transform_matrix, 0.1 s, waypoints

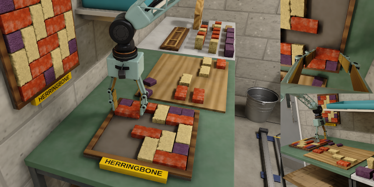R 930 73 49, 0 -7 -100, 100 5 -1, 105. Base. Camera 621 846 622, 27 -81 -52, -95 -32 1
matrix: -0.053 0.999 -0.002 0.930 0.996 0.053 -0.072 0.073 -0.072 -0.005 -0.997 0.049; gripper: 0.105
base: 0.000 0.000 0.000

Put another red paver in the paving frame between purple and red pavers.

matrix: -0.059 0.998 0.001 0.931 0.996 0.059 -0.072 0.072 -0.072 -0.003 -0.997 0.047; gripper: 0.093
